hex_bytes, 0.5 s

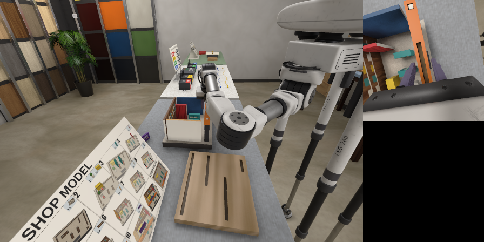R 120 391 838, 5 93 36, 99 0 -15, 40. Base. Camera 549, -2 49 87, 100 5 0

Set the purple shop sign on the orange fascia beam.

7124055A98D4696922A3B800800800
